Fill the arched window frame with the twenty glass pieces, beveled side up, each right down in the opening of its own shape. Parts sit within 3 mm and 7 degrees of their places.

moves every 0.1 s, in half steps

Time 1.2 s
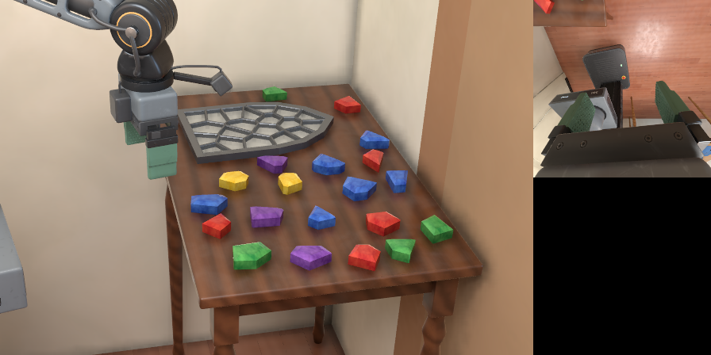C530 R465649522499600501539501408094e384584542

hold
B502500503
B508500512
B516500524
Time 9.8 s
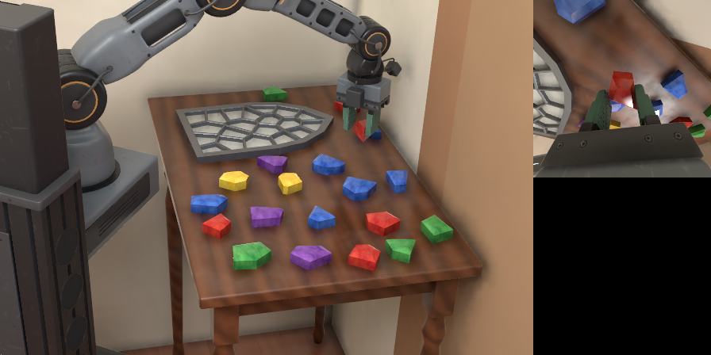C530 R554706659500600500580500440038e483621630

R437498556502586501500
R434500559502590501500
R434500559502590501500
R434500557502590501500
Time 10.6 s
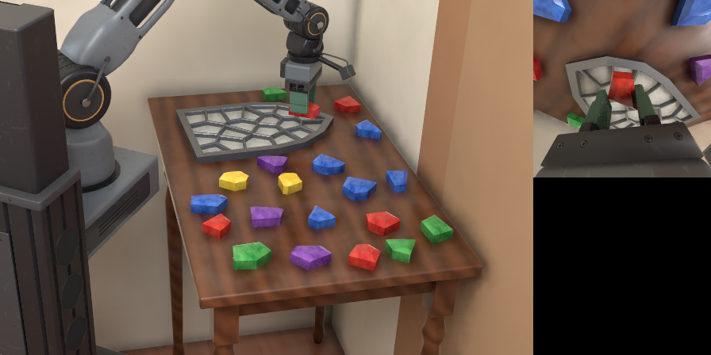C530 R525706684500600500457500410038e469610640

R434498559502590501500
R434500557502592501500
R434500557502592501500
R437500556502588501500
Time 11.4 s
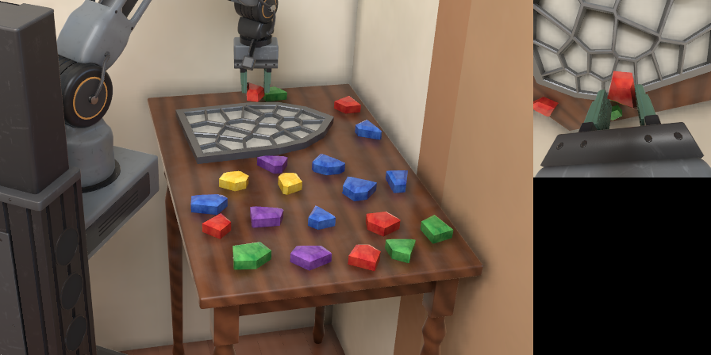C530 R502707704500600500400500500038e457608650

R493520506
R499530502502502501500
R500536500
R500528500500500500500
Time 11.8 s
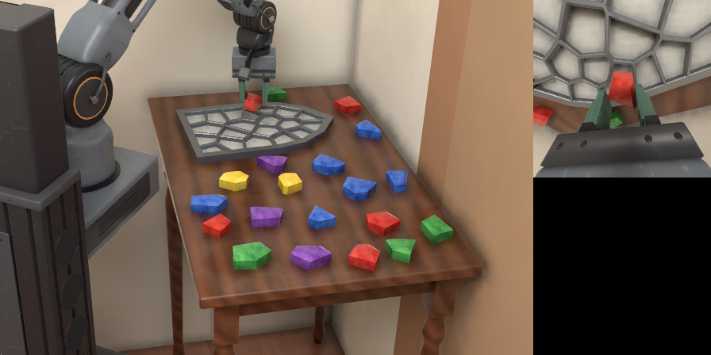C530 R501713705500600500400500502038e458610652

R500516500
R500506500
hold
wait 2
R500500500
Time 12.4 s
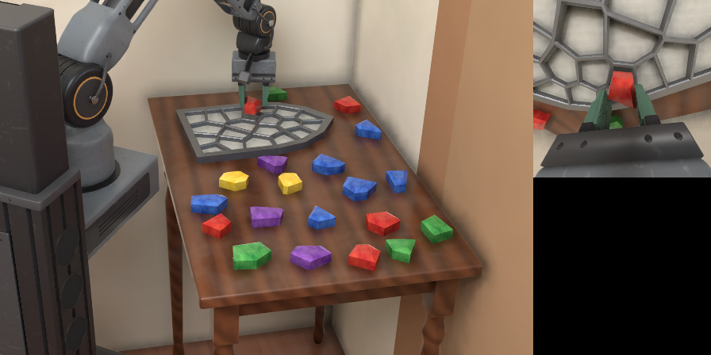C530 R501715705500600500400500502038e459612653

R500504500
R500508500
R500510500
R500508500
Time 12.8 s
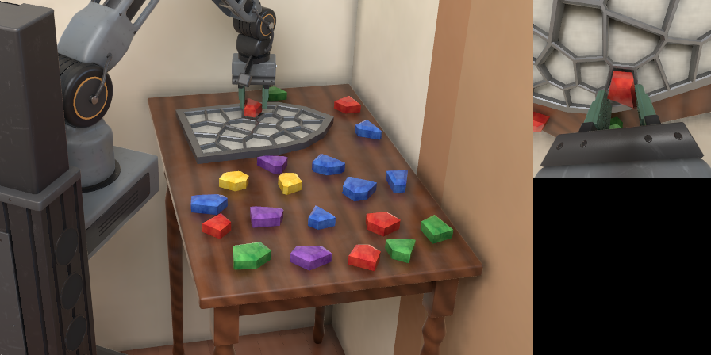C530 R501716705500600500400500502038e459612653

R500508500
R500508500
R500508500
R500508500
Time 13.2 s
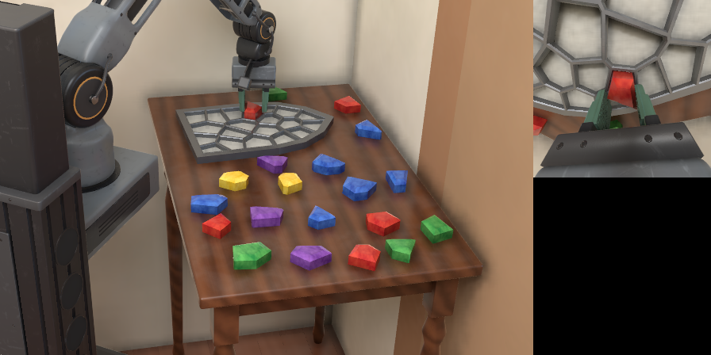C530 R501718705500600500400500502038e460613654

R500508500
R500506500
R500504500
R500502500500500500510
R500502500500500500504
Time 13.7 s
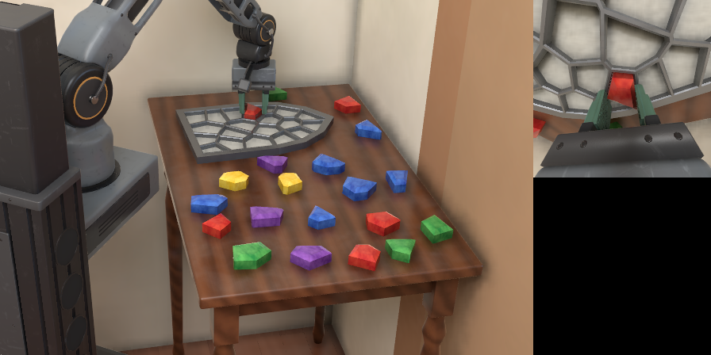C530 R501720705500600500400500502038e460614654

hold
hold
hold
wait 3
R500494500
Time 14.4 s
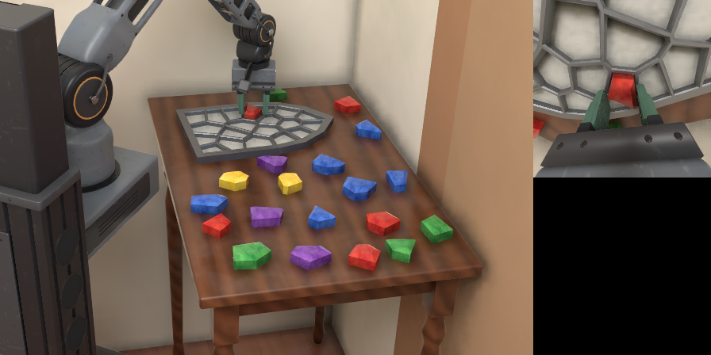C530 R501720705500600500400500502042e460614655

R500486500500500500528
R502468496
R506454492500496500500
R520452478500486500500
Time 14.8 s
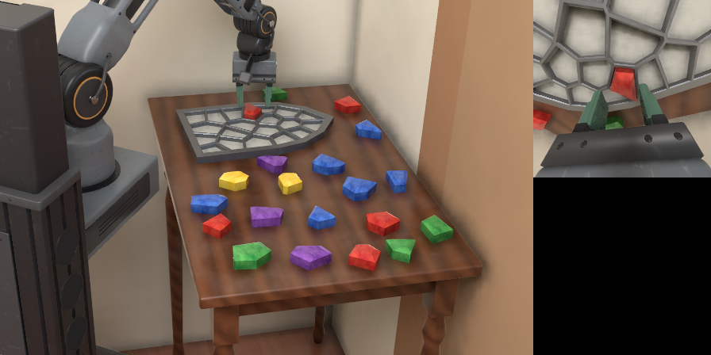C530 R502714704500600500400500501054e459611652

R537462459500472500500
R558478436500458500500
R575490417498446499500
R583498407498440499500
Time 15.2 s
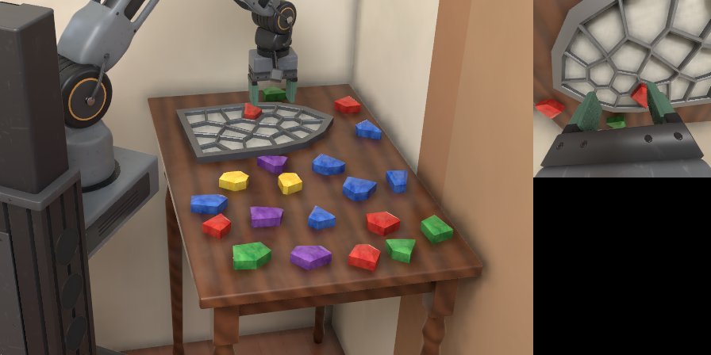C530 R514708691500600500404500471070e463608644

R587500404498436499500
R587500402498436499500
R588500401498436499500
R588500401498436499500
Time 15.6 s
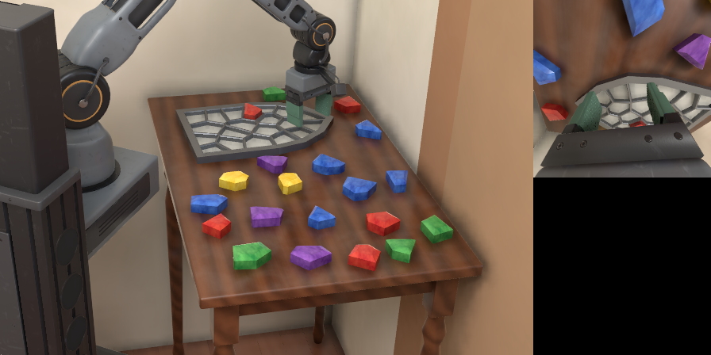C530 R533708670500600500428500430070e472609635

R587500402498434499500
R587500402498434499500
R587502402498436499500
R586508406498438499500
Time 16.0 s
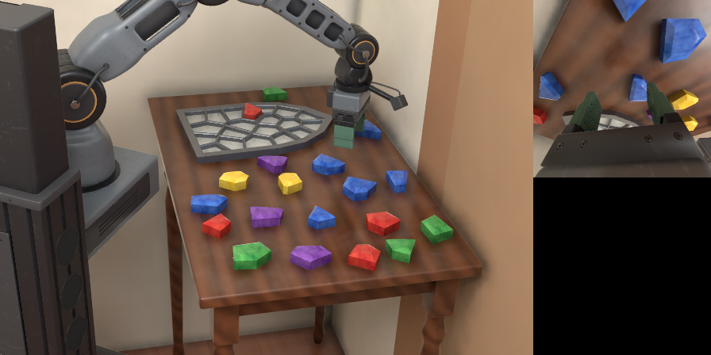C530 R552708649500600500469500405070e481616626

R579518412498442499500
R563528429500452500500
R545532450500466500500
R526526474498480499500
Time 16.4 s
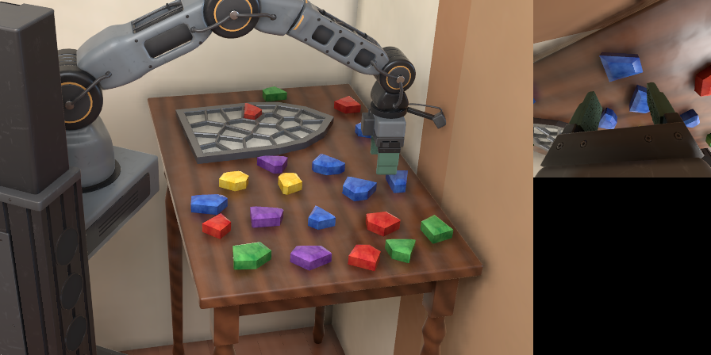C530 R566713633500600501505501400070e490627619

R511516489
hold
hold
hold
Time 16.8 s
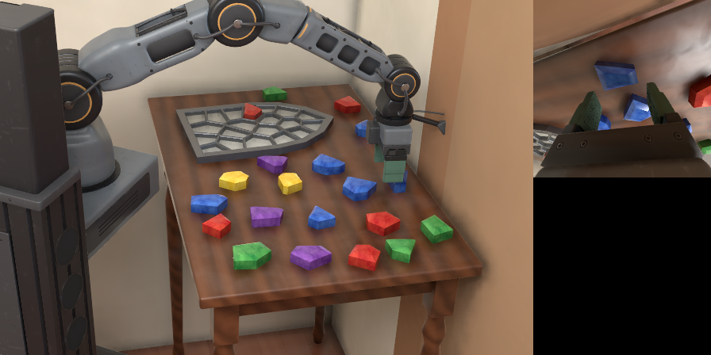C530 R567716631500600500508500400070e491630618

hold
R500508500
R502516501500498500500
R501522503
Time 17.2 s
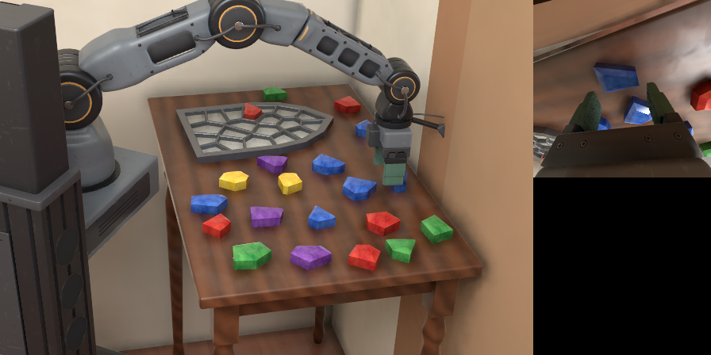C530 R568718632500600500509500400070e492631618

R499522502
R500518500
R500512500500500500478
R500506500
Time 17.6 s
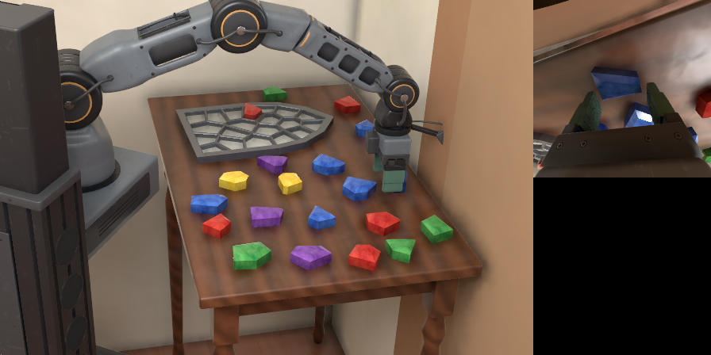C530 R568721632500600500509500400070e493633618

hold
hold
hold
hold
R500498500
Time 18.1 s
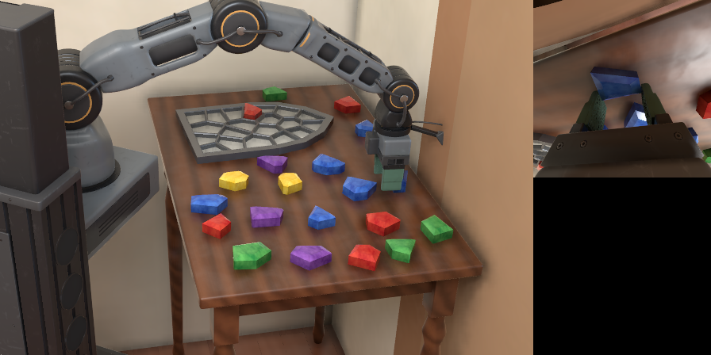C530 R568721632500600500509500400056e493633618

R500494500500500500492
R500484500
R500464500
R497448501
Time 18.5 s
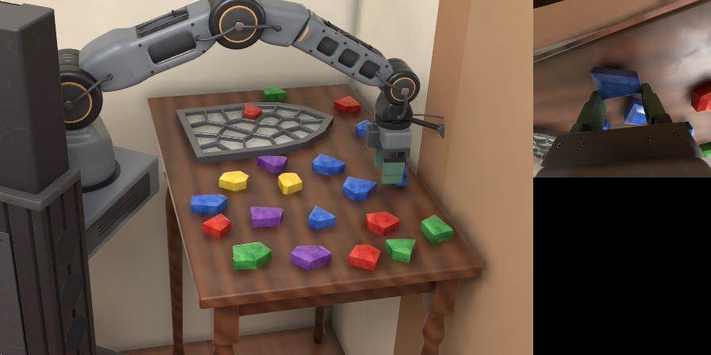C530 R568716632500600500509500400055e492631618

R491442507
R480446517
R457462538500498500500
R433482556500496500500
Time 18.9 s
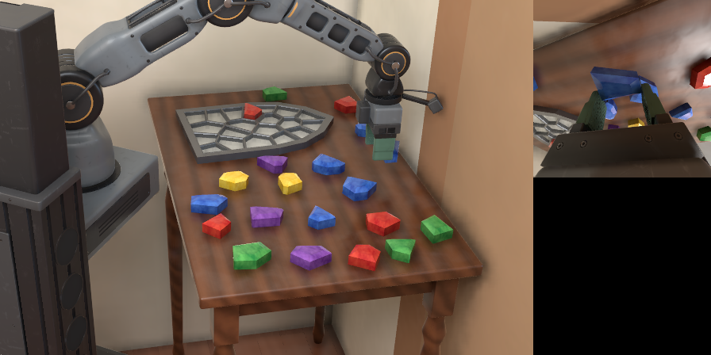C530 R561707638500600500510500401055e487621620

R415494572500494500500
R404498583500494500500
R398498587502494501500
R398498587502492501500
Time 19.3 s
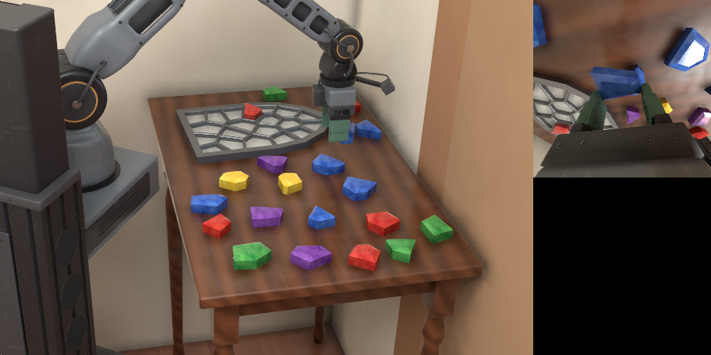C530 R539706655501600500515500401055e475609627

R398500585501492503500
R398500587499494502500
R398500587500494500500
R398500587502494501500
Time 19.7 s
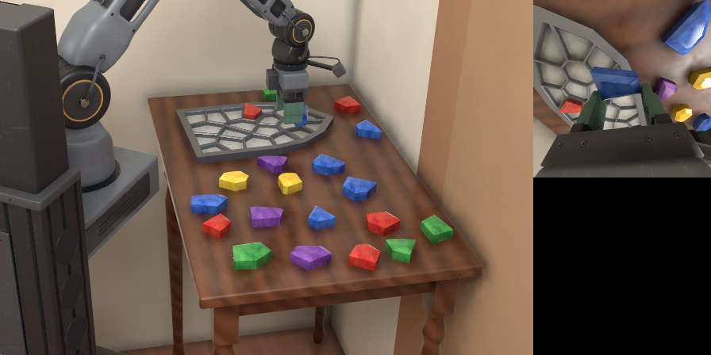C530 R517706674501600500520500402055e464603635

R398500587502494501500
R400500588502494501500
R400506586500494500500
R406512582499494502500
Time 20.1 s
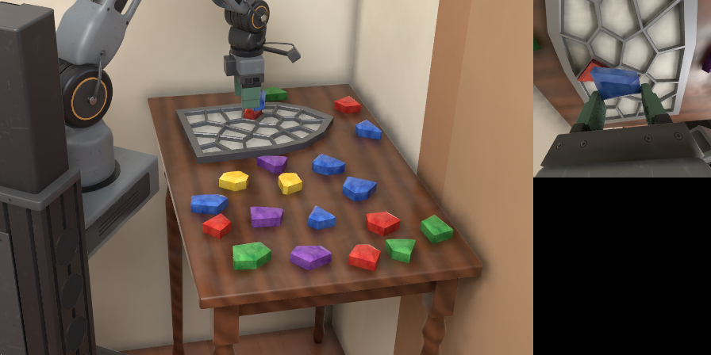C530 R498707690501600500524500403055e454600642

R424522565501494503500
R446528549502496501500
R471524527
R488514512
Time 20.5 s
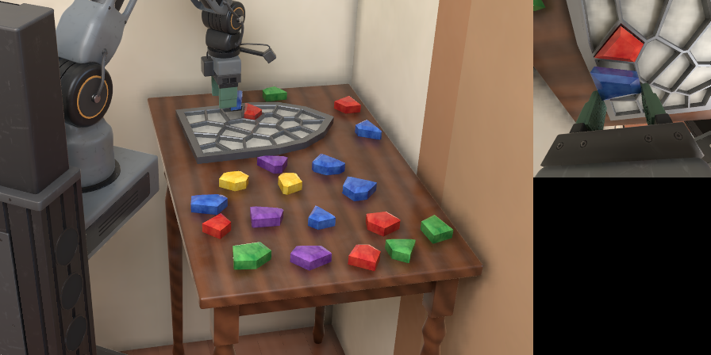C530 R485712701500600500526500404055e450603649

hold
R499500502
hold
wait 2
R501504498
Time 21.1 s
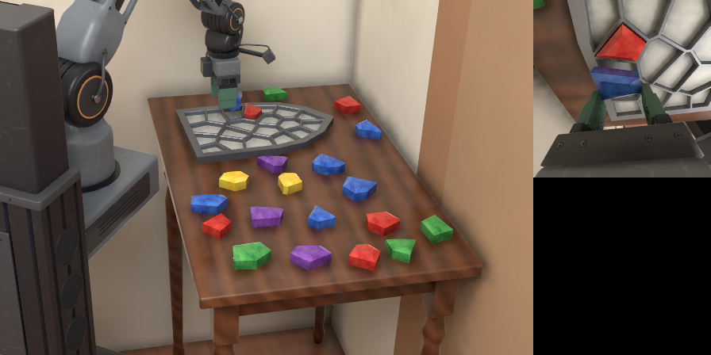C530 R484712701500600500526500404055e450603650

R501508498500498500500
R501512498
R500510500
R500510500
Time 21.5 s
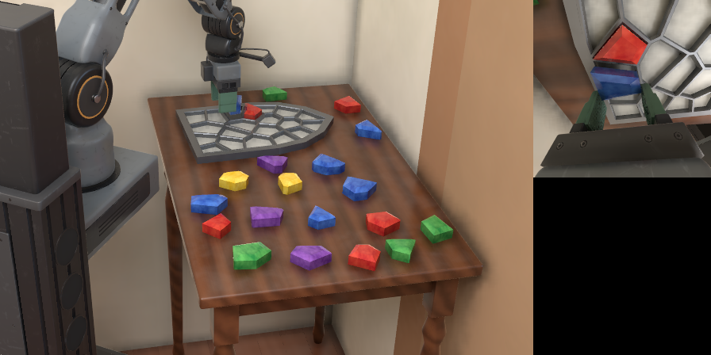C530 R485715701500600500527500404055e451604651

R500510500
R500510500
R500510500
R500510500
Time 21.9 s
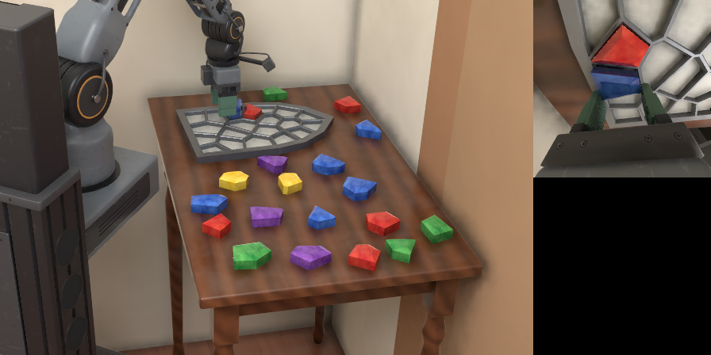C530 R485717701500600500527500404055e451605652

R500510500
R500508500
R500508500
R500506500
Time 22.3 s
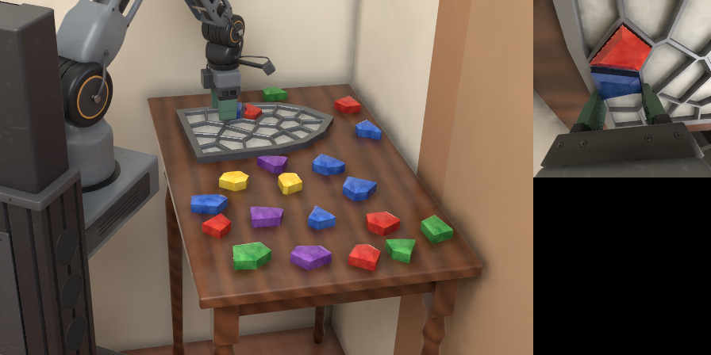C530 R485719701500600500527500404055e452607652

R500504500500500500510
R500502500500500500504
hold
hold
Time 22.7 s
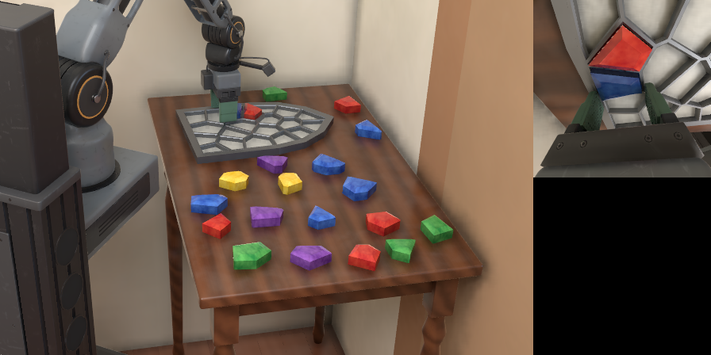C530 R485720701500600500527500404061e452607653

hold
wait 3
R500494500
R500484500
R502470501500498500500
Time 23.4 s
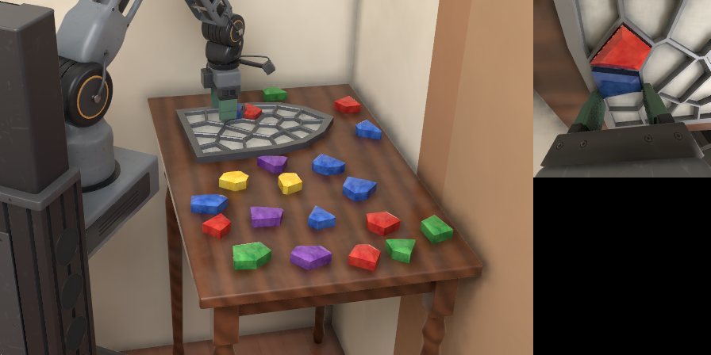C530 R485718701500600500527500404059e452606652

R503460503500494500500
R511464511500478500500
R520474519500460500500
R531488529500438500500
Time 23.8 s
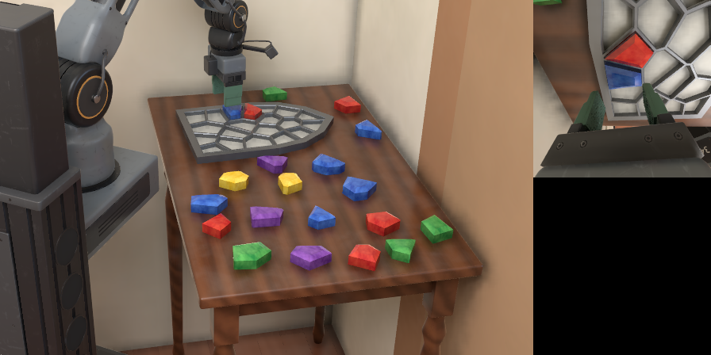C530 R487711703500600500543500410059e451604650

R541496537498422499500
R544500540498414499500
R545500543500410500500
R545500543500408500500
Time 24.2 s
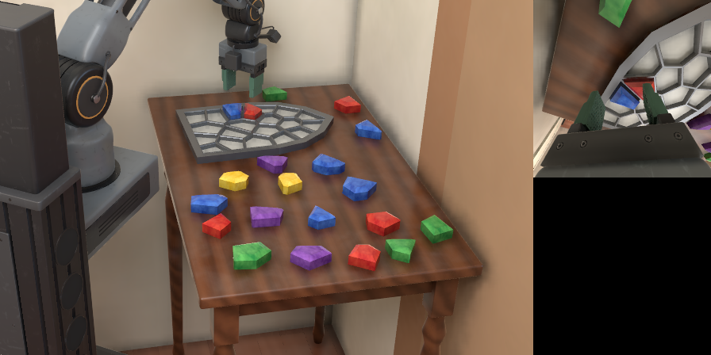C530 R496710712500600500588500452059e456611655

R545500543498408499500
R545500543498408499500
R545500541501410498500
R544504540501412498500
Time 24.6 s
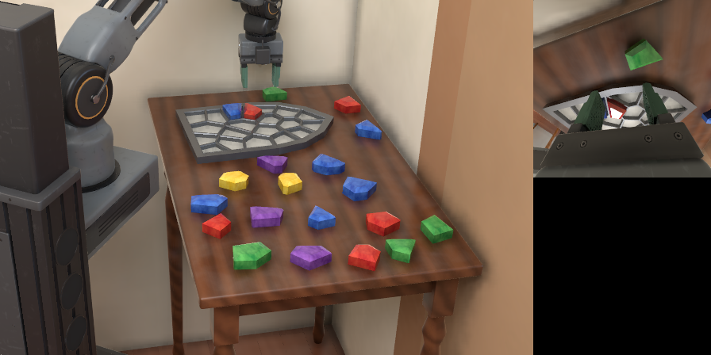C530 R506710721500600500598500520059e461621660

R540508539500416500500
R533516534500430500500
R525524524500448500500
R514520513501470498500
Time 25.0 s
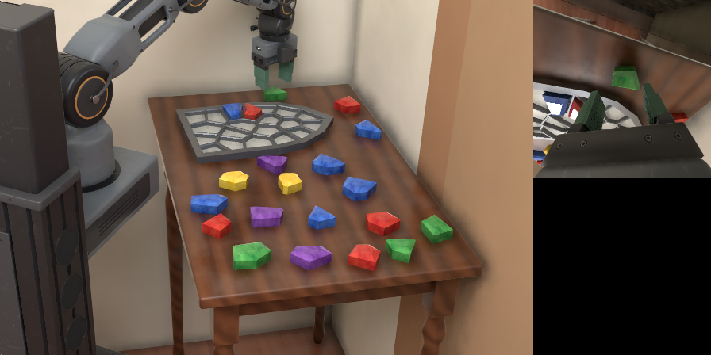C530 R513714728499600499575501566059e465634665

R507512505501488498500
R501504503
hold
hold
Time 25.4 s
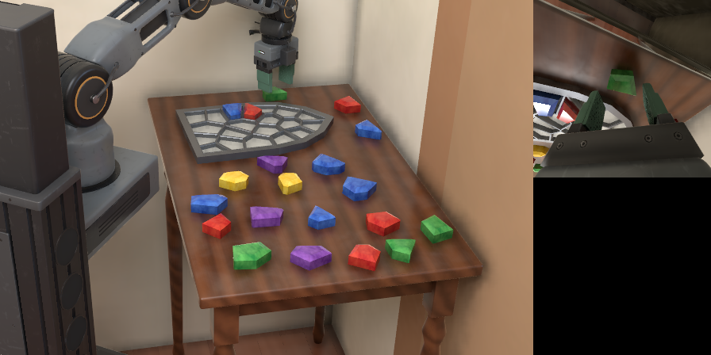C530 R514715729500600500571500570059e466636665

hold
R501508498500498500500
R501516498500496500500
R500522500500496500500
R500522500
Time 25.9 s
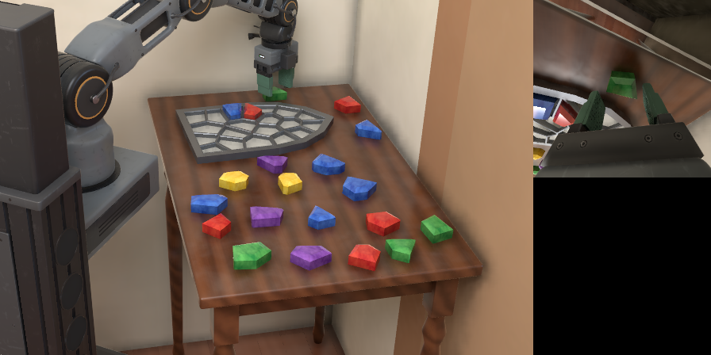C530 R514718729500600500570500572059e466638666

R500518500500498500500
R500512500500500500477
R500506500500500500500
hold
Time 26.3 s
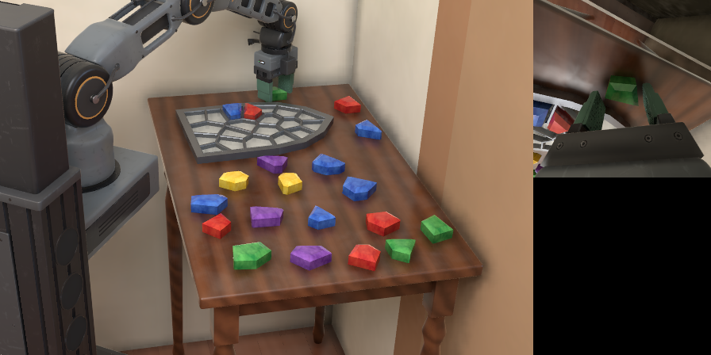C530 R514721729500600500569500572059e466639666

hold
hold
hold
R500498500
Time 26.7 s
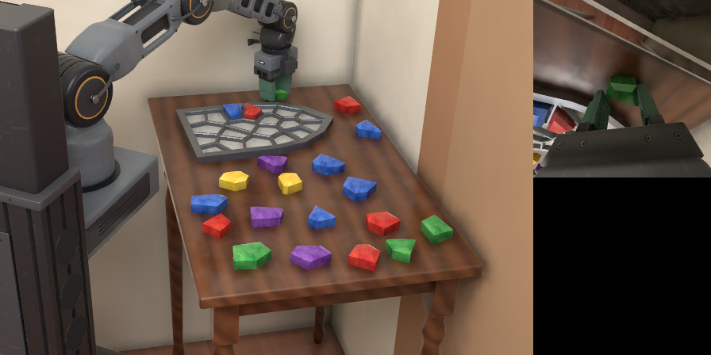C530 R514721729500600500569500572044e466639666

R500494500
R500484500
R500466500
R499448497
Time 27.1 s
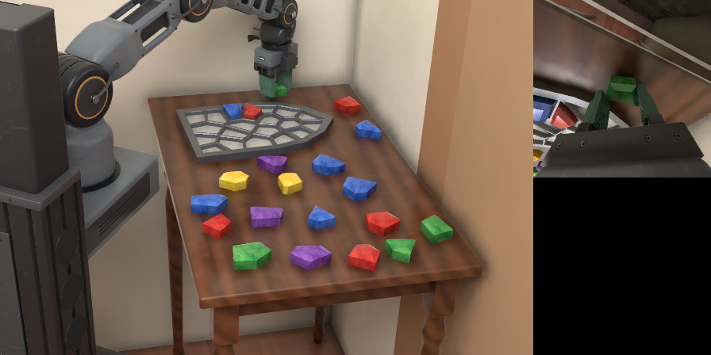C530 R514718729500600500569500572044e466637666

R496442489
R490446478
R476464450
R463482423
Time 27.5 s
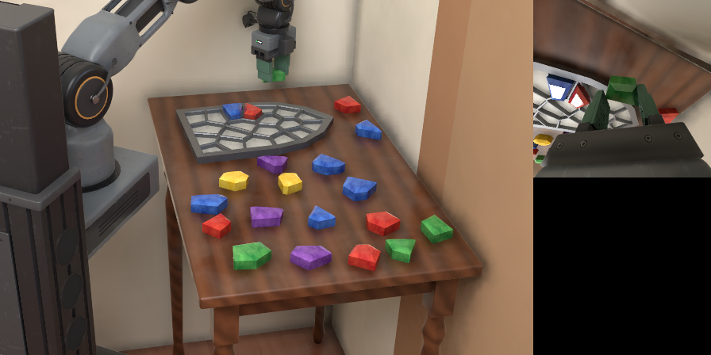C530 R512708726500600500569500572044e463624661

R454492400
R447498386
R443500378499502502500
R443500378
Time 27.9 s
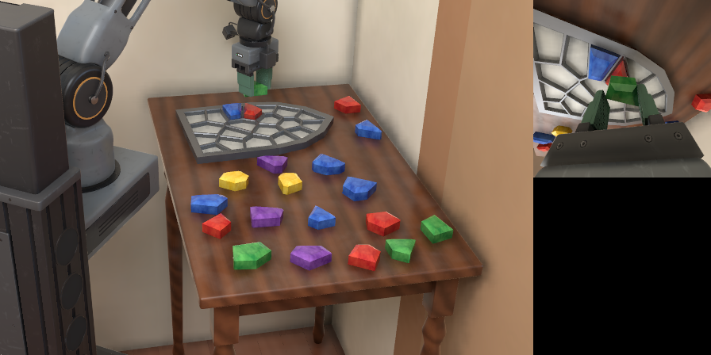C530 R502706703500600500569499572044e456605647

R443500378
R443502380
R444506382
R449514391
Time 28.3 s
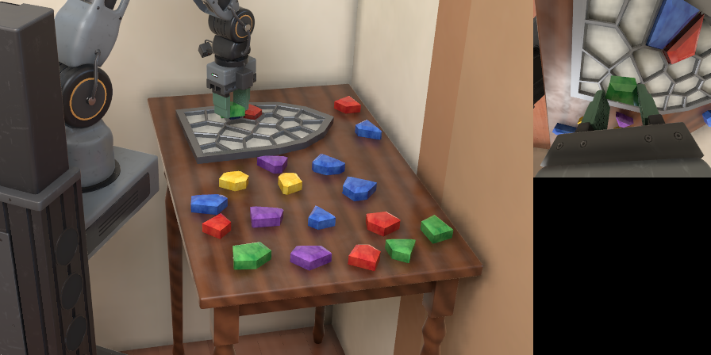C530 R488707673500600500570500572044e448593633

R460522411
R471528435
R483522464
R493512486
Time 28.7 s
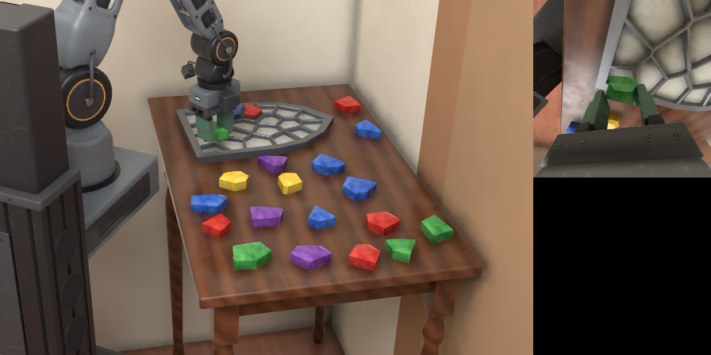C530 R481711659500600500570500572044e445590628

hold
hold
R500500500
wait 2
R502504501500502500500
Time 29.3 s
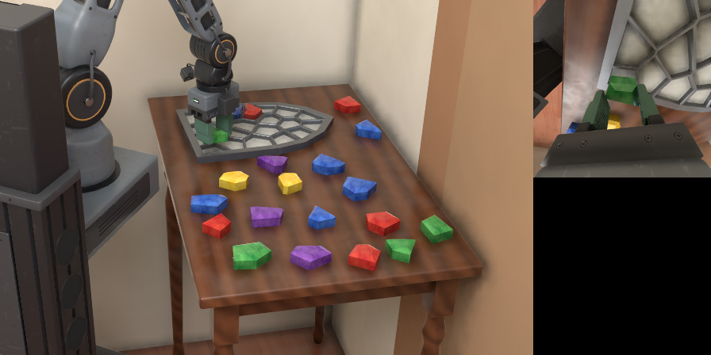C530 R481712658500600500570500572044e446591628

R502508501
R502508501
R500508500
R500508500
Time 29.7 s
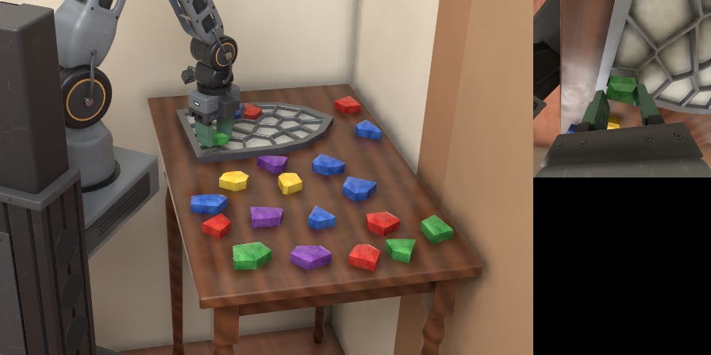C530 R481714658500600500570500571044e447592629

R500508500
R500508500
R500510500
R500510500
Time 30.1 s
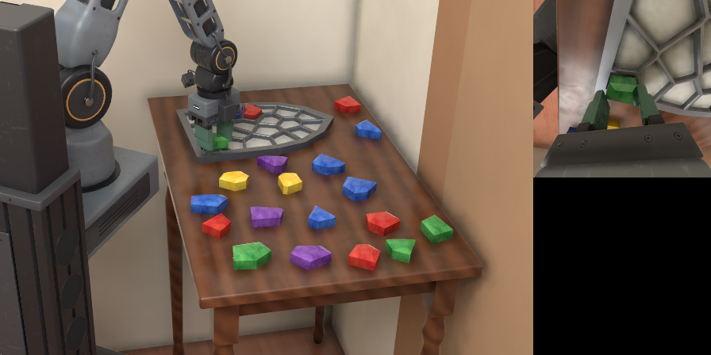C530 R481716658500600500570500571044e449592630

R500508500
R500508500
R500508500
R500508500
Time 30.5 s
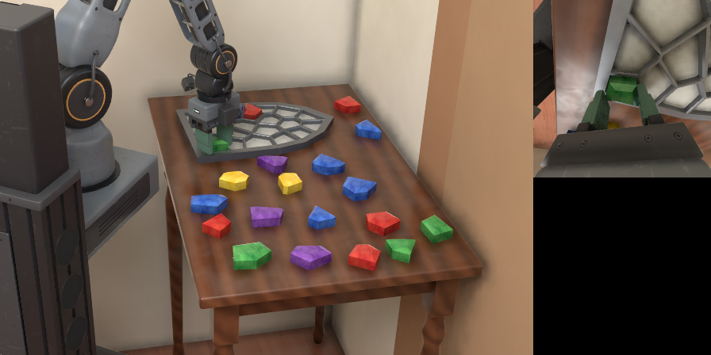C530 R481718658500600500570500571044e450593631

R500506500
R500506500
R500504500500500500510
R500502500500500500504
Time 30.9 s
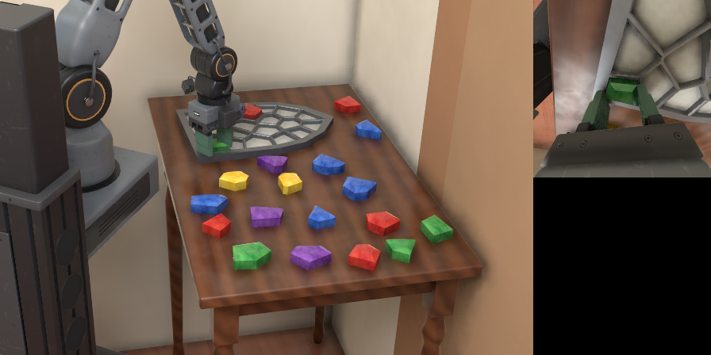C530 R481719658500600500570500571044e451594632

hold
hold
hold
hold
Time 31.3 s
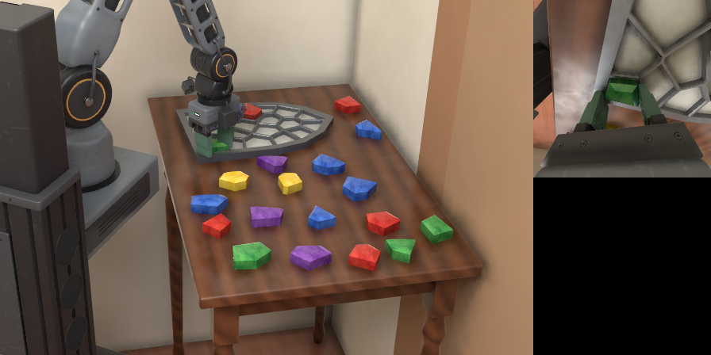C530 R481720658500600500570500571048e451594632

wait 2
R500494500
R500486500500500500512
R501470498
R505458493500504500500
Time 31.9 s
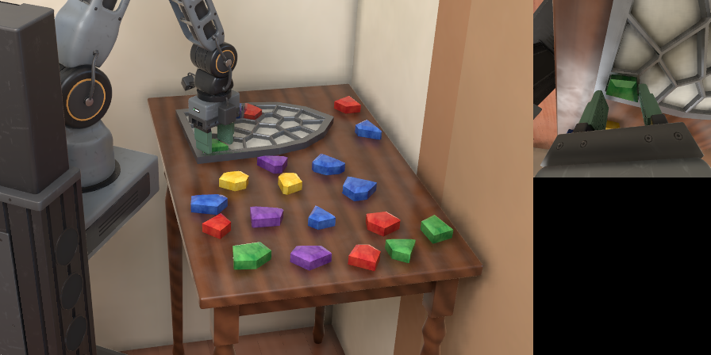C530 R481716658500600500570500571053e449592630

R518454479500512500500
R534460460500520500500
R553476438500532500500
R568490418500544500500
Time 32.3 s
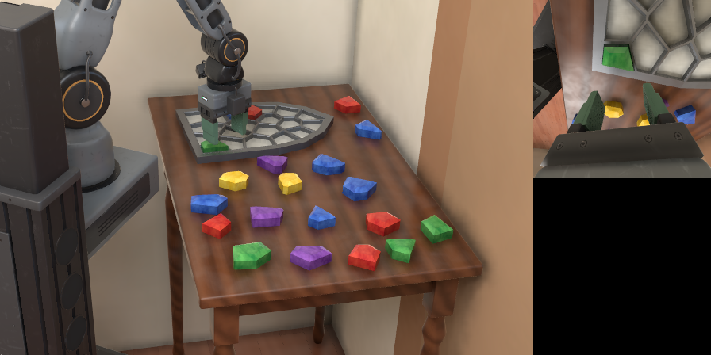C530 R488708650500600500580500560060e446589622

R579498407500550500500
R581500402500552500500
R582502400498552499500
R584502401498552499500
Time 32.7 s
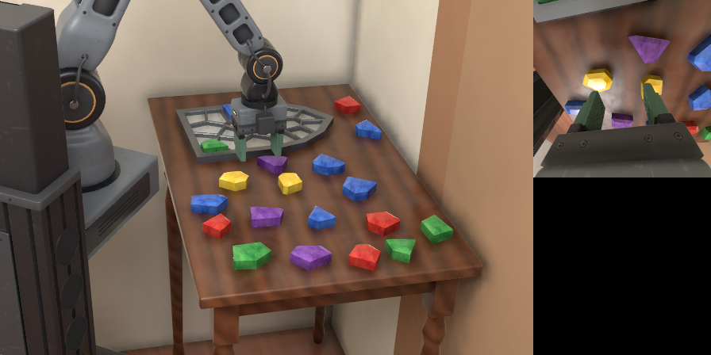C530 R506708629500600501597500525060e454591615

R584502401498552499500
R584502401498552499500
R580510404498552499500
R575520410498548499500
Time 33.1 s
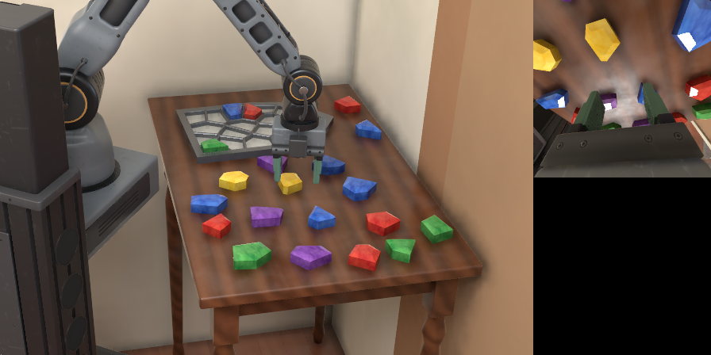C530 R524708608500600501599500486060e465597607

R561528428498538499500
R544532449498526499500
R523526471498514499500
R509516489500506500500
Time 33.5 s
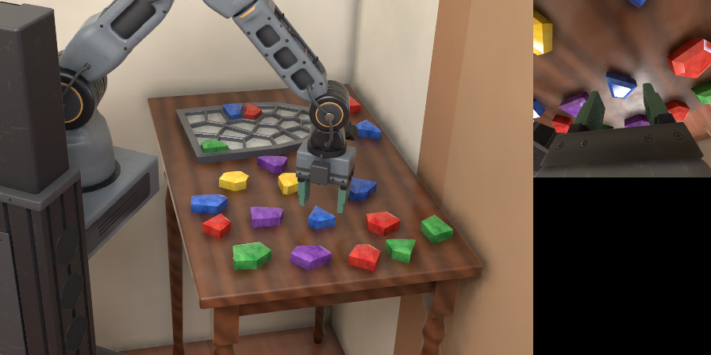C530 R534714596500600500594500466060e473604602

R503506499
hold
hold
hold
R500508500
